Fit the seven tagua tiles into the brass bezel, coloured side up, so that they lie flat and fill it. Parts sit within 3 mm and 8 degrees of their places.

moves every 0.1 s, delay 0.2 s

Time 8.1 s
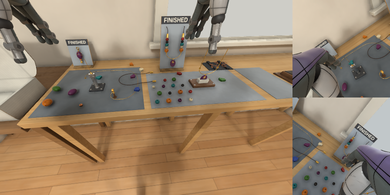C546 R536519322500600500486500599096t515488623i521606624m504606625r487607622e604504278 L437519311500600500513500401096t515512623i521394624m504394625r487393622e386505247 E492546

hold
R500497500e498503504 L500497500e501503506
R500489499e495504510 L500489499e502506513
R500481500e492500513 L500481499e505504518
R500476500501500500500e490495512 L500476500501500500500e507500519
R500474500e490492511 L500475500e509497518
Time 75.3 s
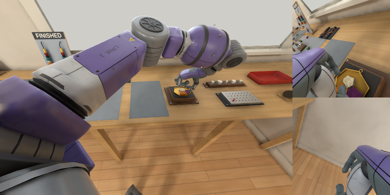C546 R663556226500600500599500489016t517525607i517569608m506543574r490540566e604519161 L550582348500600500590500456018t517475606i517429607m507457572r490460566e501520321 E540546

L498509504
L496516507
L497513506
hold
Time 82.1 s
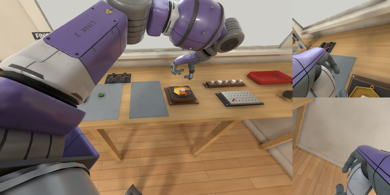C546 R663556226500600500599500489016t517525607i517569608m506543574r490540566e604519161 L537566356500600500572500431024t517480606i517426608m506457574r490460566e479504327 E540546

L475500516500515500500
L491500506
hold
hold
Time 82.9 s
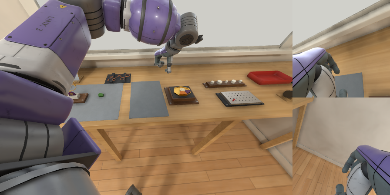C546 R663556226500600500599500489016t517525607i517569608m506543574r490540566e603519161 L522566365500600500550500413024t517480606i517426608m506457574r490460566e461505330 E540546

B491513500
B488516500
B485519500
B482523500
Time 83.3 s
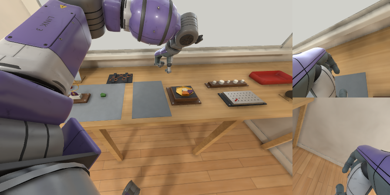C546 R663556226500600500599500489016t517525607i517569608m506543574r490540566e602519161 L522566365500600500550500413024t517480606i517426608m506457574r490460566e460505330 E540546

B481525500
B479528500
B477531500
B475533500
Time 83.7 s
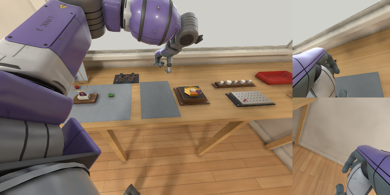C546 R663556226500600500599500489016t517525607i517569608m506543574r490540566e602519161 L522566365500600500550500413024t517480606i517426608m506457574r490460566e460505330 E540546

B473535500
B472536500
B471538500
B470539500
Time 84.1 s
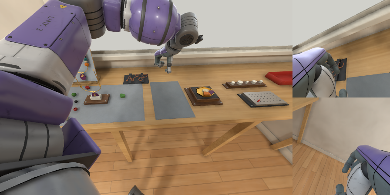C546 R663556226500600500599500489016t517525607i517569608m506543574r490540566e601519161 L522566365500600500550500413024t517480606i517426608m506457574r490460566e459505330 E540546

B470539500
B470540500
B470540500
B470538500
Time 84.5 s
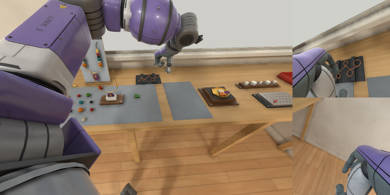C546 R663556226500600500599500489016t517525607i517569608m506543574r490540566e601519161 L522566365500600500550500413024t517480606i517426608m506457574r490460566e459505330 E540546

B471537500
B471537500
B473536500
B474535500
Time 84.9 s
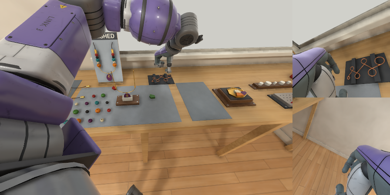C546 R663556226500600500599500489016t517525607i517569608m506543574r490540566e604519161 L522566365500600500550500413024t517480606i517426608m506457574r490460566e462505330 E540546

B476533500
B478529500
B479527500
B481524500
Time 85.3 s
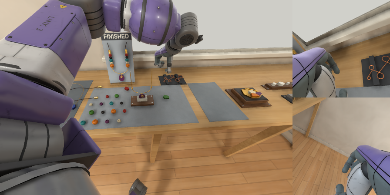C546 R663556226500600500599500489016t517525607i517569608m506543574r490540566e604519161 L522566365500600500550500413024t517480606i517426608m506457574r490460566e462505330 E540546

B484521500
B486518500
B489515500
B491511500
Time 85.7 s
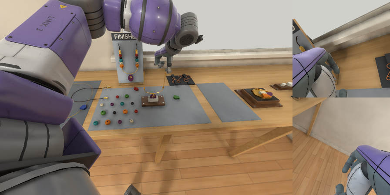C546 R663556226500600500599500489016t517525607i517569608m506543574r490540566e603519161 L522566365500600500550500413024t517480606i517426608m506457574r490460566e461505330 E540546

B494507500
B497504500
hold
hold
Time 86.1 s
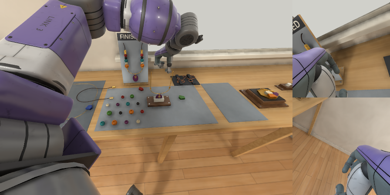C546 R663555226500600500599500489016t517525607i517569608m506543574r490540566e604519161 L522566365500600500550500413024t517480606i517426608m506457574r490460566e462505330 E540546

hold
hold
hold
hold
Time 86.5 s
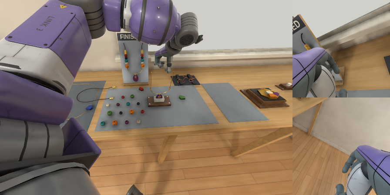C546 R663556226500600500599500489016t517525607i517569608m506543574r490540566e604519161 L522566365500600500550500413024t517480606i517426608m506457574r490460566e462505330 E540546

L479500498500505500500
L456500496500510500500
L440499495500511500500
L434500495500509500500e426522488
L434500494500505500500e429530482
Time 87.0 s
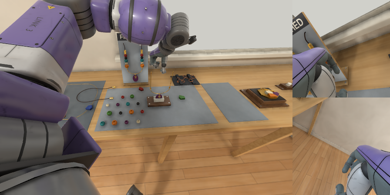C546 R663556226500600500599500489016t517525607i517569608m506543574r490540566e604519161 L507566364500600500540500408024t517480606i517426608m506457574r490460566e443507328 E540546

L434500494e435533476
L434500495499495501500e444533473
L433501495499490501500
L431501495500486501500
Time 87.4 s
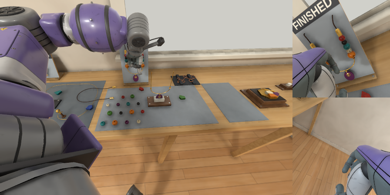C546 R663556226500600500599500489016t517525607i517569608m506543574r490540566e604519161 L482566362501600500536500407024t517480606i517426608m506457574r490460566e415521319 E540546

L433500494500482500500
L432500494500476500500
L435500495499473501500e478513473
L442500496499472501500e484505479
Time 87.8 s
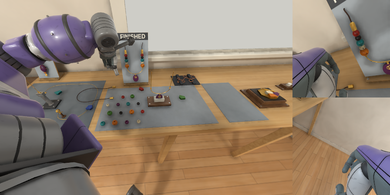C546 R663555226500600500599500489016t517525607i517569608m506543574r490540566e604519161 L453566360501600500556500417024t517480606i517426608m506457574r490460566e398533304 E540546

L447501496500472501500e487496483
Re500502501 L451501496500471501500e489488485
Re500500501 L454499496500470501500e492479488
L456500497500469500500e495475490
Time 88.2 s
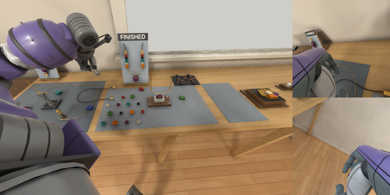C546 R663556226500600500599500489016t517525607i517569608m506543574r490540566e604519161 L428566358500600500584500446024t517480606i517426608m506457574r490460566e392532296 E540546

L453500497500466500500e498474494
L450500496500462501500e500475496
L448500496500458501500e503475500
L449501496500455501500e506477504
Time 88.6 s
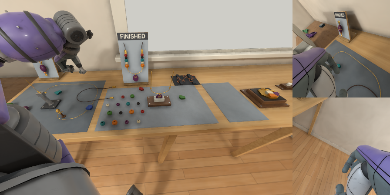C546 R663555226500600500599500489016t517525607i517569608m506543574r490540566e604519161 L409566356501600500600499492024t517480606i517426608m506457574r490460566e391521292 E540546

L452504496500455500500e508485509
L454511496500456500500e510494516
L460524497499460501500e512503520
L467542497499465501500e513511522
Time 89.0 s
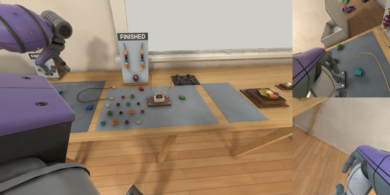C546 R663556226500600500599500489016t517525607i517569608m506543574r490540566e604519161 L387567354501600500584499555024t517480606i517426608m506457574r490460566e394515296 E540546

L476553498500474501500e512517520
L486550499501486501500
L494535499501495501500
L498517499
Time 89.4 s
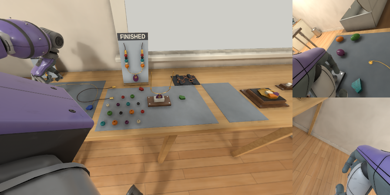C546 R663556226500600500599500489016t517525607i517569608m506543574r490540566e604519161 L374588353501600500549500587024t517480606i517426608m506457574r490460566e399521304 E540546

L500504500500500500500
hold
hold
L498506501t500499500i500501500
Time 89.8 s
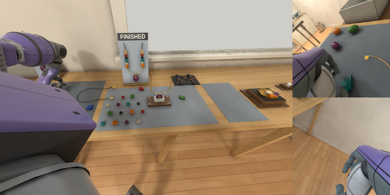C546 R663556226500600500599500489016t517525607i517569608m506543574r490540566e604519161 L374592353500600500548500588024t517480606i517426608m506457574r490460566e399523305 E540546

L496512502t500496500i500504499m500500499r500500499
L496512503t500499500i500501500m500499500r500500501
L498508502t500497499i500503499m500500499r500500499
Lt500501500i500499500m500500501r500500501
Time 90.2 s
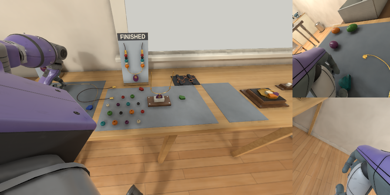C546 R663556226500600500599500489016t517525607i517569608m506543574r490540566e604519161 L373595354500600500548500588020t517478606i517429607m506457574r490460566e400526307 E540546

hold
Lt500499501i500502501
Lt501496500i501504500
Lt501495500i501505500
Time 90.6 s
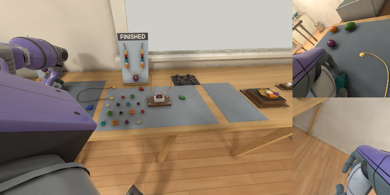C546 R663556226500600500599500489016t517525607i517569608m506543574r490540566e604519161 L372597354500600500548500587020t516478606i517429608m506456575r490460566e401526307 E540546

Li501505500
Lt500498500i500505500
Li500502500
Lt500500499i500502499m500500499r500500499
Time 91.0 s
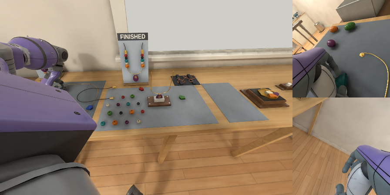C546 R663556226500600500599500489016t517525607i517569608m506543574r490540566e604519161 L372596354500600500548500587014t517474607i517434608m506456575r490460567e401526307 E540546

Lt500498498i501504498m500500497r500500497
Lt500495498i501505498
Li501505498m500500497r500500497
Lt500494498i501507498m500500497r500500497
L500501500i501507497m500500497r500500497
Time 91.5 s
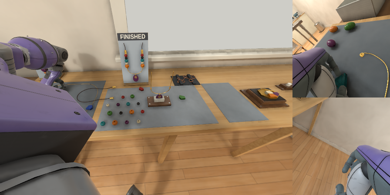C546 R663556226500600500599500489016t517525607i517569608m506543574r490540566e604519161 L372596354500600500548500587013t517473607i518434608m506456571r490460563e401526307 E540546

Lm500500497r500500497
L500500500
L500492500m500500497r500499497
L502483500500503500500
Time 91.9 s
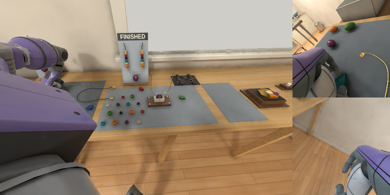C546 R663556226500600500599500489016t517525607i517569608m506543574r490540566e604519161 L373596354500600500548500587013t517473607i518435608m506456568r490460560e401526307 E540546

L510472501500516500500m500500497r500499498
L520466501500530500500
L527470501500539500500m500499498r500499499
L530478501500542500500
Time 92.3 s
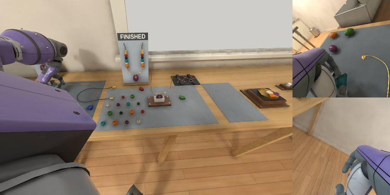C546 R663556226500600500599500489016t517525607i517569608m506543574r490540566e604519161 L377586354500600500567500575013t517473607i518435608m506456564r490458557e398517302 E540546

L531484502500542500500e493477478
L532487502500543499500
L532489501500543499500
L533489501500542500500
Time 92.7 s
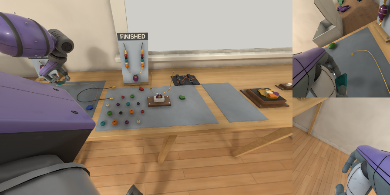C546 R663555226500600500599500489016t517525607i517569608m506543574r490540566e604519161 L391577355500600500599500513014t517473607i518435608m506455563r490458557e394505292 E540546

L535490502500543500500
L536491502499543499500
L536492502499542499500
L538492502500543499500e494496481
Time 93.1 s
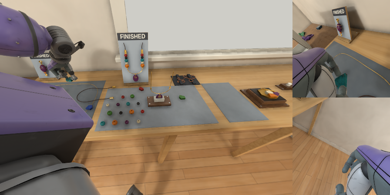C546 R663555226500600500599500489016t517525607i517569608m506543574r490540566e604519161 L406573356500600499588500452014t517473607i518435608m506455563r490458556e393498283 E540546

L540492503500543499500
L541492503500542499500
L543494503500543499500
L545494503500543499500
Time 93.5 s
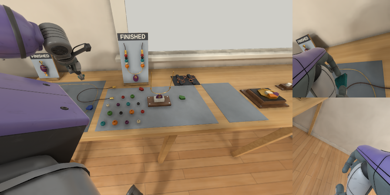C546 R663556226500600500599500489016t517525607i517569608m506543574r490540566e604519161 L421570357499600500550500413014t517473607i518435608m506455563r490458556e391497277 E540546

L547494503500542499500
L552494503500543499500
L556495504500543499500e501515520
L559496505500543499500e503523530
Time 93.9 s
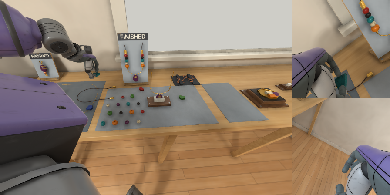C546 R663556226500600500599500489016t517525607i517569608m506543574r490540566e604519161 L444567358499600500480500402014t517473607i518435608m506455563r490458556e391498279 E540546

L562497505500540499500
L564497504500537499500
L565499504499533500500
L566500504500529500500
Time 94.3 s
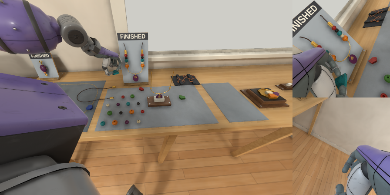C546 R663555226500600500599500489016t517525607i517569608m506543574r490540566e604519161 L467566359500600500435500424014t517473607i518435608m506455563r490458556e394510294 E540546

L565500504500523499500
L563500504500518499500e548560546
L559500503500513500500e553547538
L552499502501509500500
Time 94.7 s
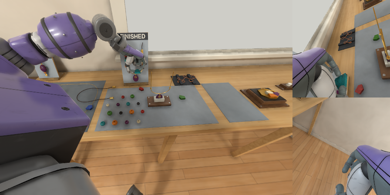C546 R663556226500600500599500489016t517525607i517569608m506543574r490540566e604519161 L495566361500600500412500452014t517473607i518435608m506455563r490458556e410535316 E540546

L531500501
L511500500
L500500500500500500500
hold
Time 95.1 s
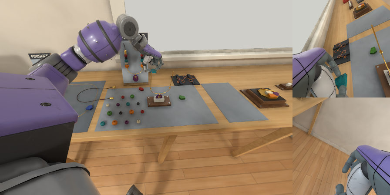C546 R663556226500600500599500489016t517525607i517569608m506543574r490540566e603519161 L509566362500600500409500459014t517473607i518435608m506455563r490458556e424543324 E540546

hold
hold
hold
L500500499 B501499500
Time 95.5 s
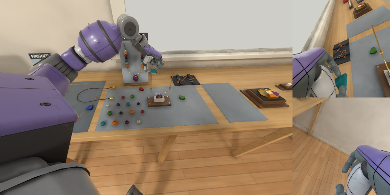C546 R663556226500600500599500489016t517525607i517569608m506543574r490540566e604519161 L509566362500600500409500460014t517473607i518435608m506455563r490458556e424543324 E540546

B502497501
B504494502
B506491503
B508487503
B510484504
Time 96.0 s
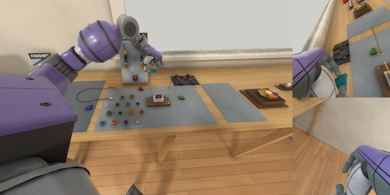C546 R663556226500600500599500489016t517525607i517569608m506543574r490540566e603519161 L509566362500600500409500460014t517473607i518435608m506455563r490458556e423543324 E540546

L501500500 B512481505
B514479506
B515476507
B517473508
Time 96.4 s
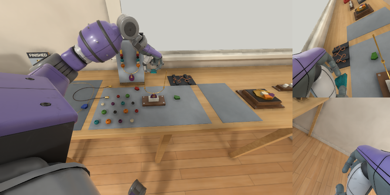C546 R663556226500600500599500489016t517525607i517569608m506543574r490540566e602519161 L509566362500600500409500460014t517473607i518435608m506455563r490458556e423543324 E540546

B519471508
B521469509
B522467509
B522465510
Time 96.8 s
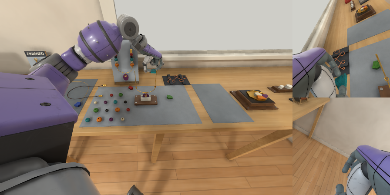C546 R663556226500600500599500489016t517525607i517569608m506543574r490540566e604519161 L509566362500600500409500460014t517473607i518435608m506455563r490458556e424543324 E540546

B523463510
B524463510
B526461511
B526461511
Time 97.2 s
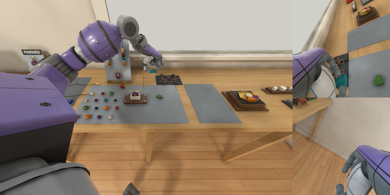C545 R663556226500600500599500489016t517525607i517569608m506543574r490540566e604519161 L509566362500600500409500460014t517473607i518435608m506455563r490458556e424543324 E540546

B526461511
B526460511
B526460512
B526460511
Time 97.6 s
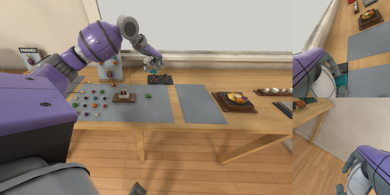C546 R663556226500600500599500489016t517525607i517569608m506543574r490540566e601519161 L509566362500600500409500460014t517473607i518435608m506455563r490458556e422543324 E540546

B525461511
B525461511
B524463511
B523465510
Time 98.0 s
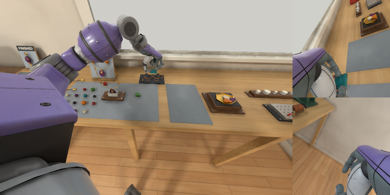C546 R663556226500600500599500489016t517525607i517569608m506543574r490540566e601519161 L509566362500600500409500460014t517473607i518435608m506455563r490458556e422543324 E540546

B522466509
B521468509
B520470509
B517473508
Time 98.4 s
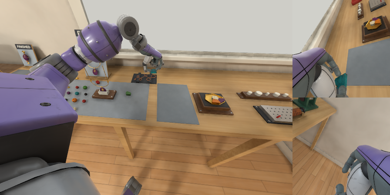C546 R663556226500600500599500489016t517525607i517569608m506543574r490540566e601519161 L509566362500600500409500460014t517473607i518435608m506455563r490458556e422543324 E540546

B516475506
B514477506
B513480506
B511484505
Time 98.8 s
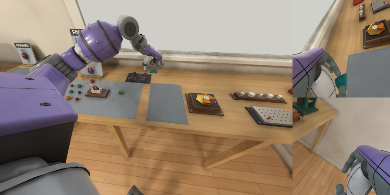C546 R663556226500600500599500489016t517525607i517569608m506543574r490540566e602519161 L509566362500600500409500460014t517473607i518435608m506455563r490458556e423543324 E540546

B509487504
B507489503
B505492502
B503495501
